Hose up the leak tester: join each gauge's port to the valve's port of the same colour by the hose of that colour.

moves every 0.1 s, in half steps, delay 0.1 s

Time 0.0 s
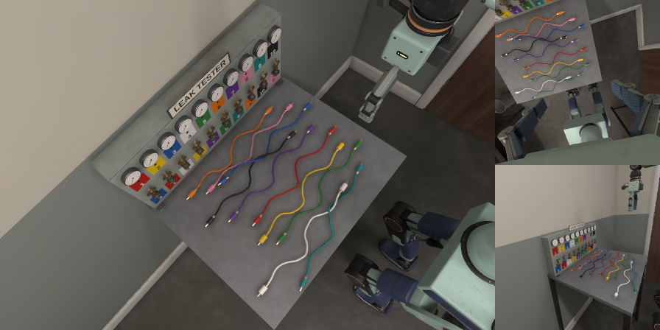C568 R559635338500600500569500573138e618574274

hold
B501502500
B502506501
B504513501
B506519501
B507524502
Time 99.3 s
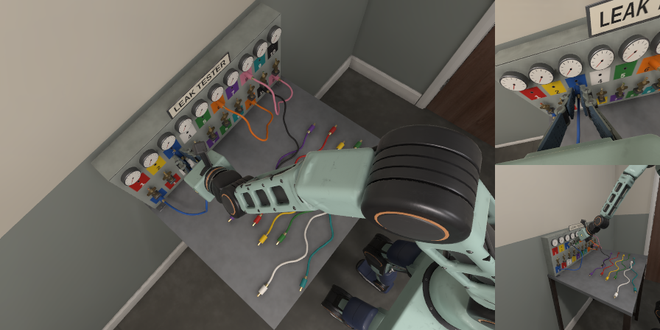C568 R442682330438554557567499574013e535574271

R500502500500498500500
R498500502
R495500505
R492500509500500498500
R490502509
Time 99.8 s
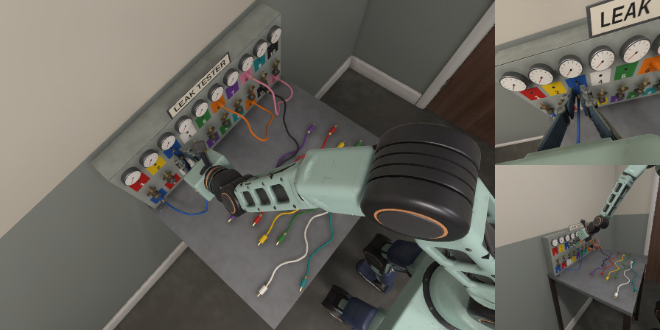C568 R441682330437554556566499575013e535574272

R490500509
R490498512502500502500
R489498516
R491496515502500502500
hold
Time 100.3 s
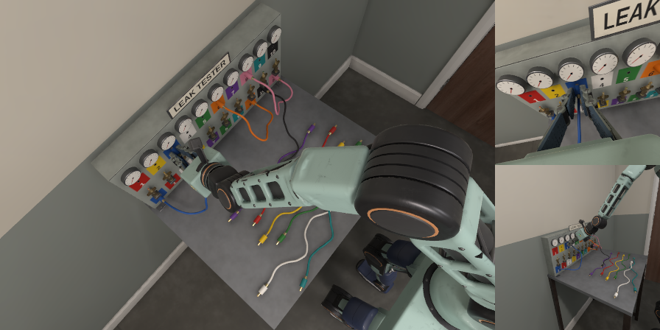C568 R439682332437554556566499575013e534576273

hold
R489496516503502505500
R482496521
R477494529505502505500
R472492536
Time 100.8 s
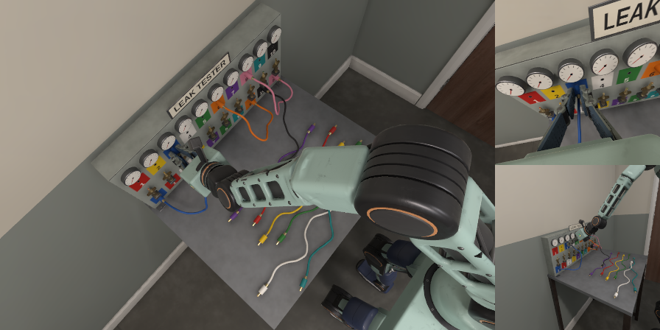C568 R438682333437554556566499575013e534576273

R474492536507502507500
R474490536
R472490536
R474492534
R482494525505502505500
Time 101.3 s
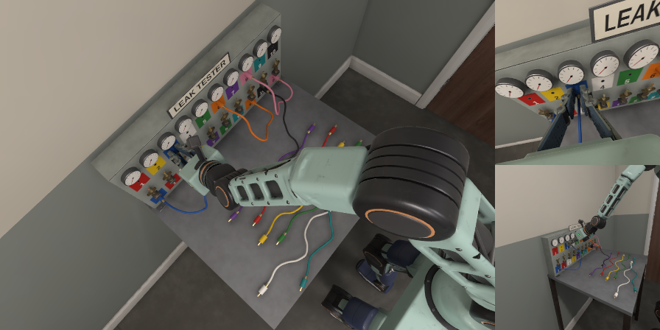C568 R438682333437554556566499575013e533577273

R490498512502502502500
R495500505500502500500
R500502500500500500500
R500502500
hold
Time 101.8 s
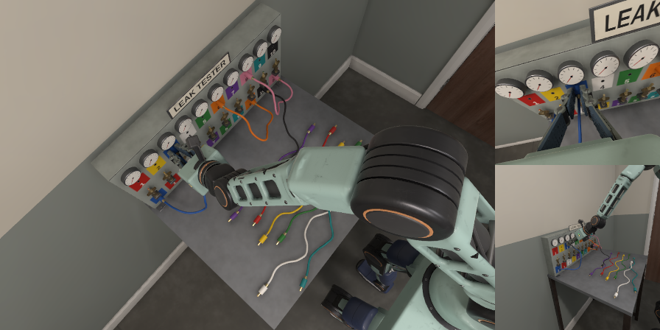C568 R438682333437554556566499575013e534576272

hold
hold
R500502498500500498515
hold
R500500500500500500500
hold
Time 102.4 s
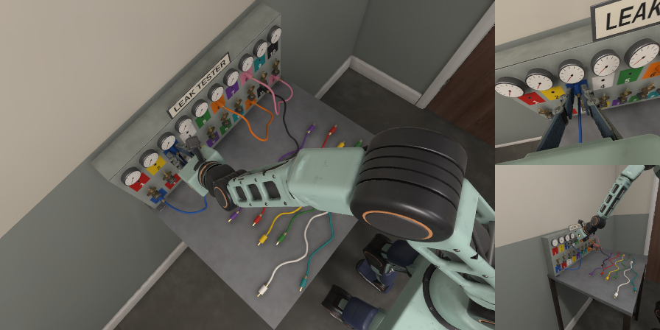C568 R438682333438555556566499575025e533576272

R502498500
R508494491
R519488485
R532476477500498500500
R545470475502494502500
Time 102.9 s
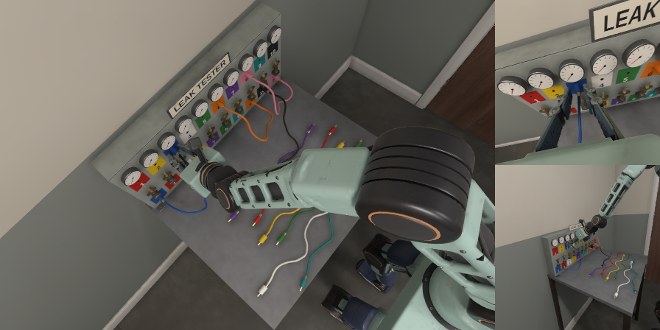C568 R440681331438554556566499575029e535574271

R557482487505482505500
R566502503507472509500
R571520512506464511500
R569532510505460509500
R572542506503456509500
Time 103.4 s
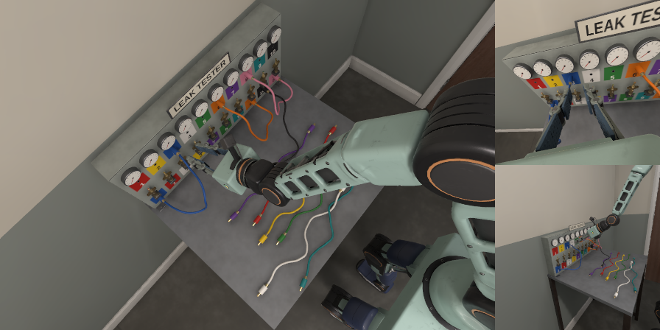C568 R456679329425548545551498586029e550569282

R580550507503452509500
R586556506501450506500
R589562503500446502500
R591564501498446498500
R591566501499448494500e543554556
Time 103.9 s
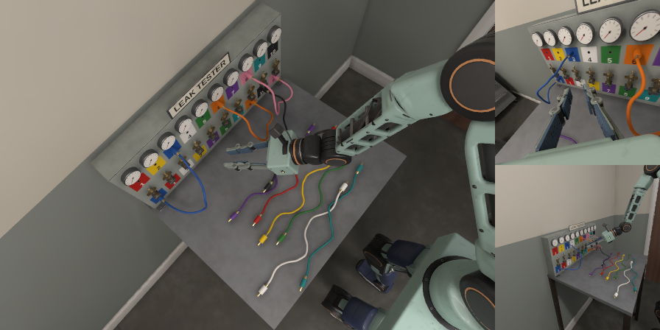C568 R476692330410543509510499600029e568580308

R591566499502448490500e517550541
R590566497502448488500
R585562498505452485500
R576558496505458483500
R546550493504470488500
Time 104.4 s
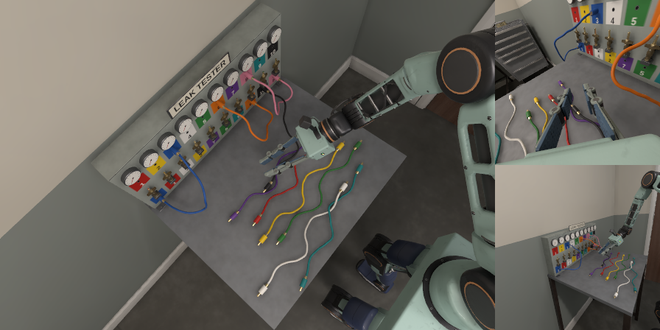C568 R501708329420551469464499593029e574593319

R513544494503486494500
R496528497
hold
hold
R492500499500494500500
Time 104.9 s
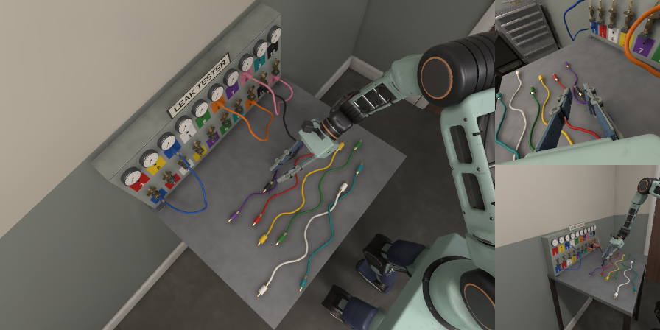C568 R506717328427555459451500587029e571599322

R487500496500484500500
R479504492500474500500
R471506489500466498500
R466516486500462498500
R466526486500464500500
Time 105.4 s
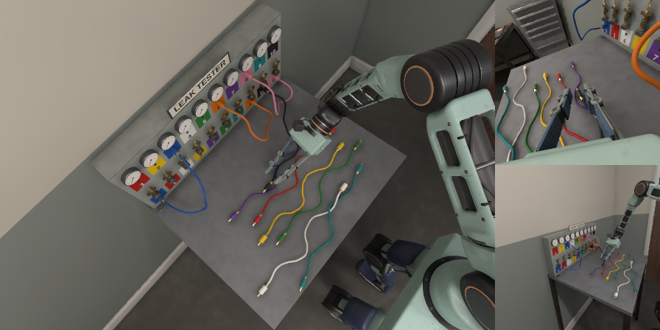C568 R502718326436556447436500577029e564603322

R478534488500476500500
R487538492500488500500
R495530495
R498520500
R500508502
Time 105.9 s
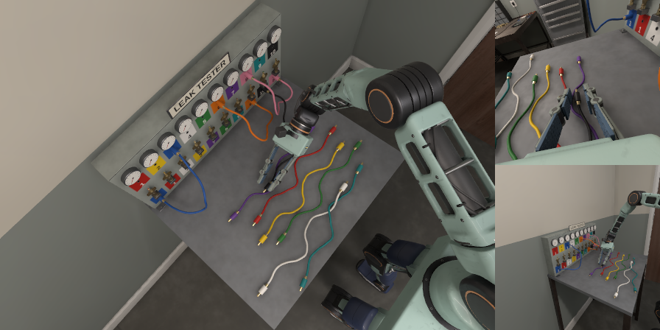C568 R497726324448556435422501563029e556616323

hold
R500500500
hold
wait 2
R500500500500500500471
hold
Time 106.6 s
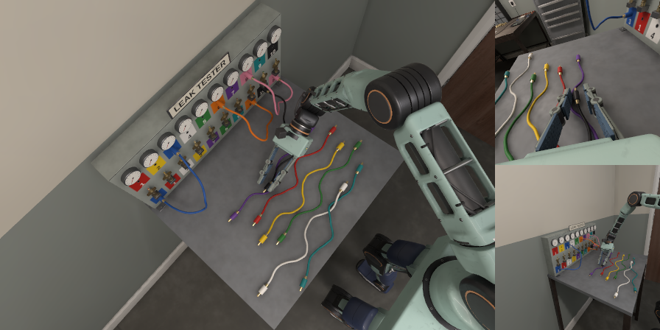C568 R497727324448556436423501563029e556616323

hold
hold
hold
hold
hold
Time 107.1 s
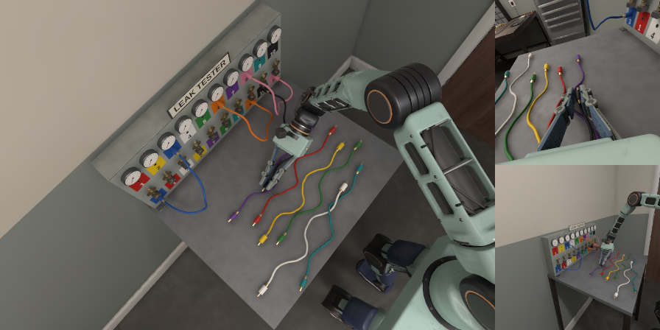C568 R497727324448556436423501563014e556616323

hold
R500496500500504500500
R500490500500512500500
R495488505500518500500
R483490515500518502500e518486503
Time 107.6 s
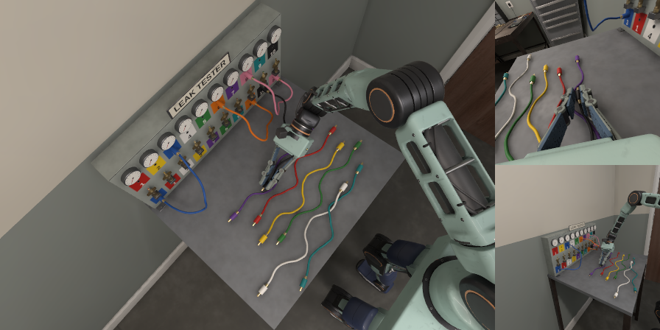C568 R497726324445556438425501566013e557614323

R479498519500514502500
R488512512
R495516503
hold
R500502498
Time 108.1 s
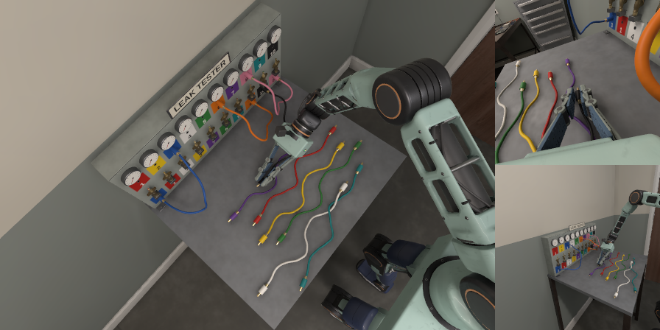C568 R493727327439555443432500573013e559615324

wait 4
R502500500
hold
hold
hold
R500500500500500500515
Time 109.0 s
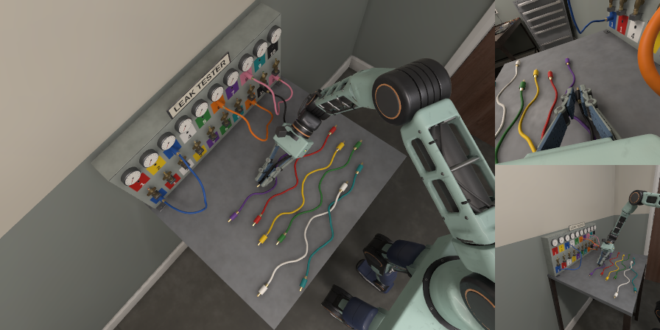C568 R494727326439555443432500573013e559615324

hold
hold
hold
R500490500
R502474500500502500500
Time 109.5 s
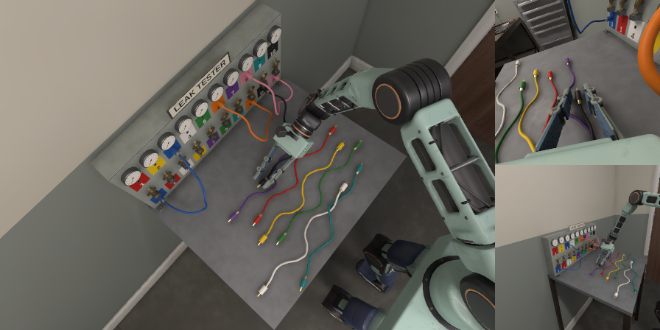C568 R494727326439555443432500573029e559615324

R515460509500512498500
R535454520500526498500
R541464523500530500500
R534480518500526500500
R518494511500516500500
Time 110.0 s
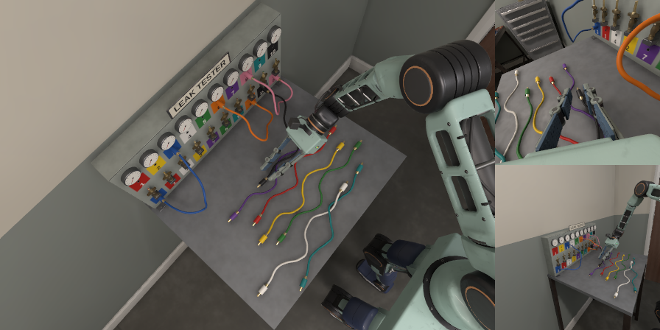C568 R500718330430556456446500584029e566603322

hold
R502500502
R500500500
hold
R496502497500496500500
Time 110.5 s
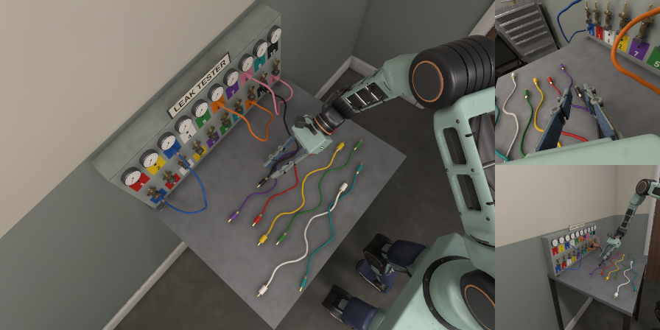C568 R502717331428556459451500587029e569600322

R491502494498488500500
R481510491498480500500
R474524486500470500500
R474536484500472500500
R482544489500482500500
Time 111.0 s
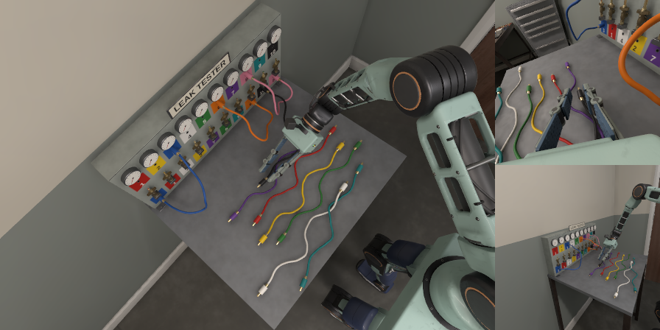C568 R498721329436556447436501577029e563606323

R491540494
R496530497e501526508
R500516500e503512505
Re504504503
hold
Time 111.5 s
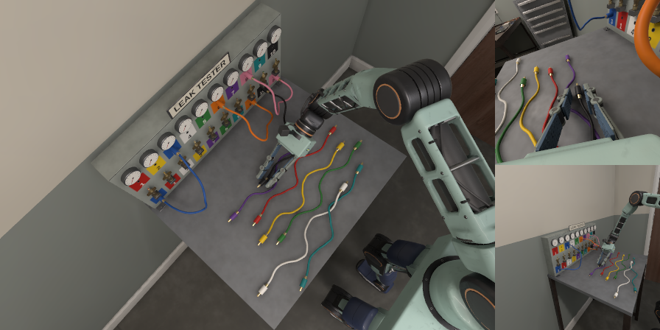C568 R496729328439556443432501574029e560616325

R500500500
hold
R498500500500500500472
hold
hold
hold
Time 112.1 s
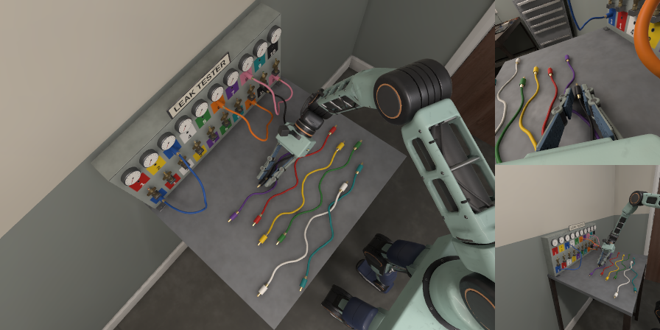C568 R496729328439556444432501574016e560616325

hold
hold
hold
hold
R502488500
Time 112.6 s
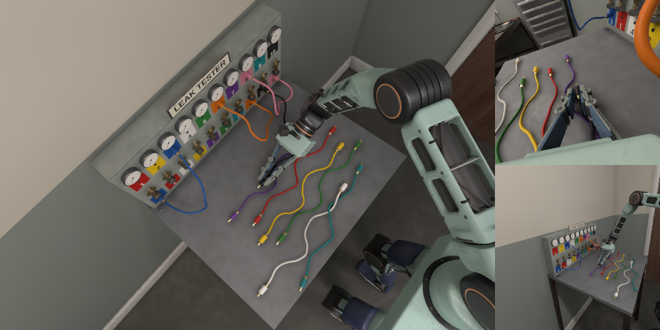C568 R496729328439556444432501574013e560616325

R502464500
R512436512500510500500
R527414531500526500500
R546404550498540502500
R556404562498548502500
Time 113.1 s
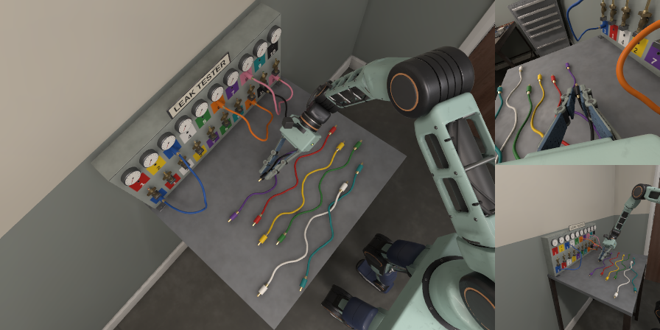C568 R498716331434556450440500580013e564603322

R558412566498550502500e572416468
R557414570500552502500
R556416574499552504500
R554418580499554504500
R549428585500552502500
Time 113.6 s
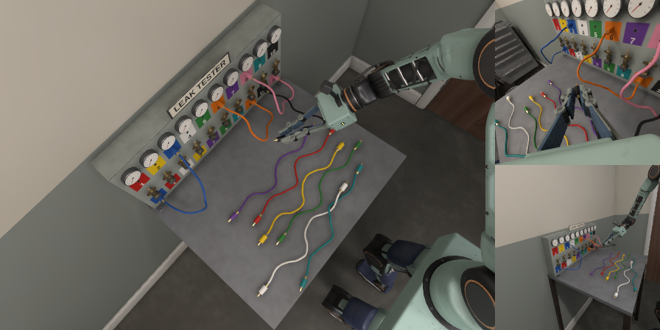C568 R514692349417554486483500599013e582580312

R541440584500550502500
R532452585502548502500
R527464582502544500500
R524472585502544500500
R523478591502546502500
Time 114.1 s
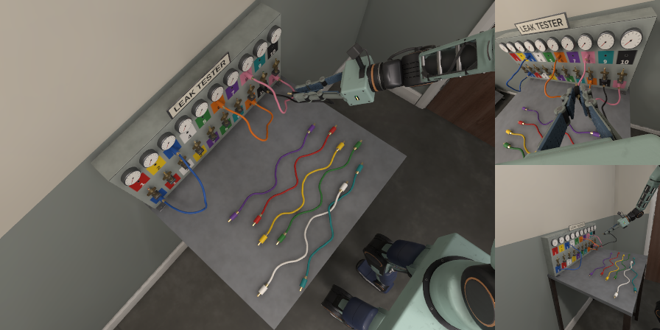C568 R524677372419553524529500596013e587570301

R516486598502546502500
R503498604502544500500
R484514593500534500500
R464530571500518500500
R453536553
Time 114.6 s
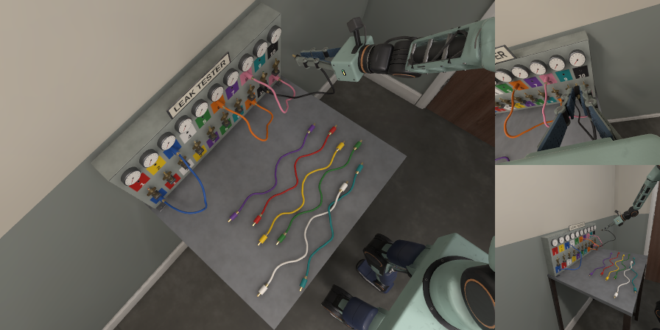C568 R526675397433552553562501578013e583572303

R450534542502502500500
R460526534
R469514525
R481506515
hold
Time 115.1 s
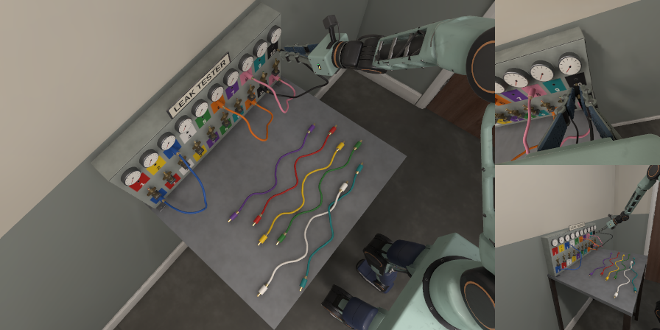C568 R516682409435552555565500576013e577582312

hold
hold
R495500503
R491498505500500498500
R489500506
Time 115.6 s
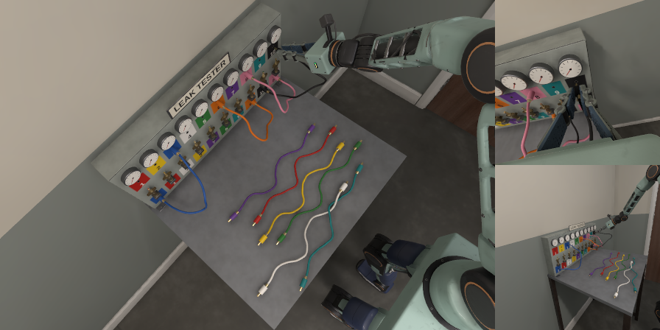C568 R514682410435552555565500576013e577582312

R489500506
R488500508502500502500
R484496510504500503500
R484494511
hold
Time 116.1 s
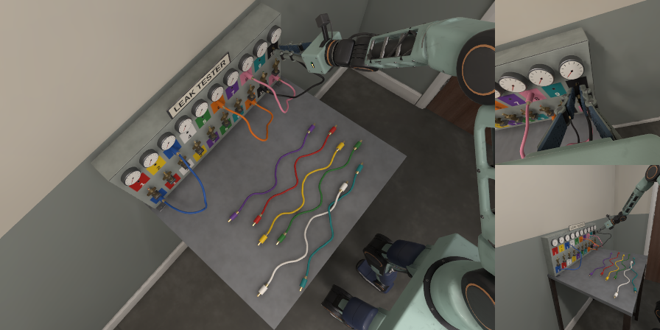C568 R512683410435552556565499576013e575584313

hold
R496494501
R503494494
R509496495
R512500504498500498500
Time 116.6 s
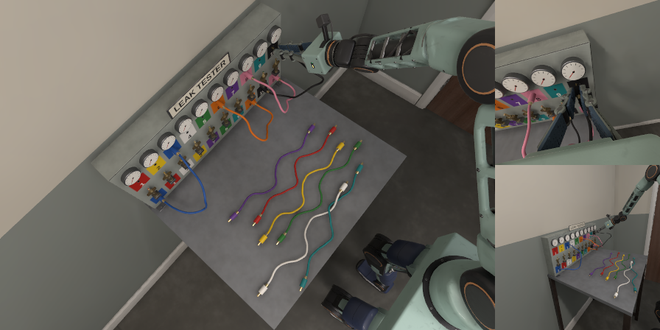C568 R512682410435551556565499576013e576583312

R503500509
R493500507
R487500508
R483498507502500502500
R485496508
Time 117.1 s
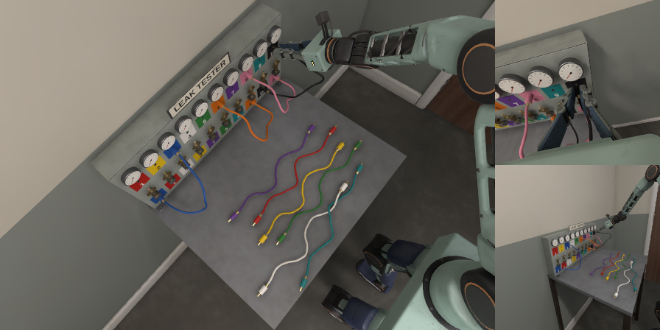C568 R512682411435552556565499576013e576583313

hold
hold
R480496509503504505500
R471496513505506507500
R467496515505504507500
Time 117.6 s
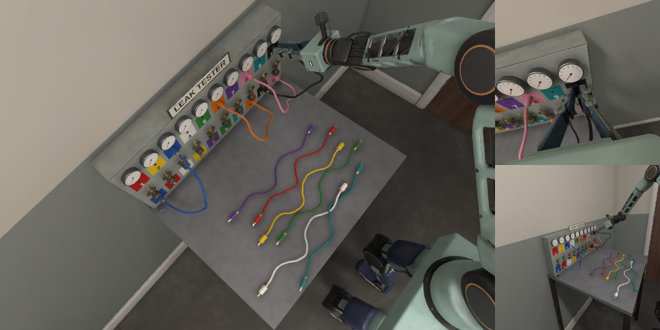C568 R512682412436551558567499574013e575584313

R460494520505500507500
R458492523507498507500
R456492523507498507500
hold
R462490518
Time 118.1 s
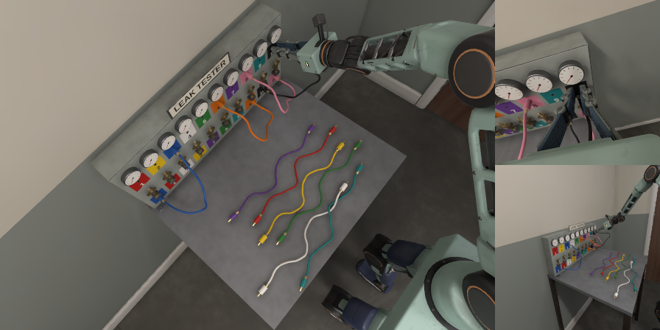C568 R510682413437550560568499573013e573585313

R476494512503498505500
R489496504500498502500
R498498500498498500500
R503500496498498498500
R503500494
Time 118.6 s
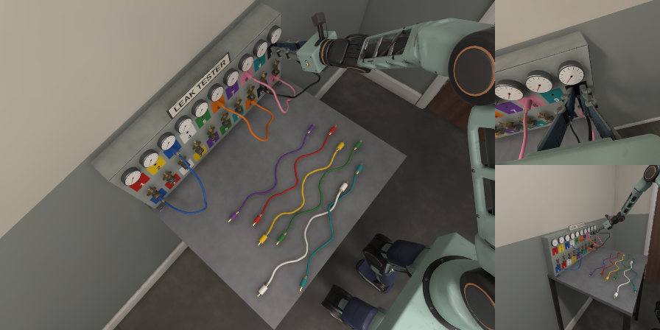C568 R510682413437551559568500573013e574584313

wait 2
R500498498500500500500
hold
R502498498
hold
R500500500
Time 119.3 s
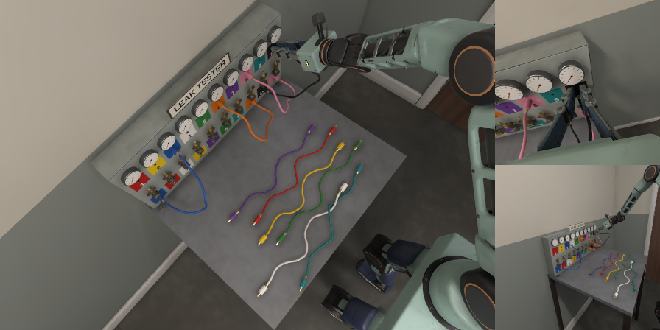C568 R510682413437551559568499573013e574584313

hold
hold
hold
R500500500500500500516
hold
hold
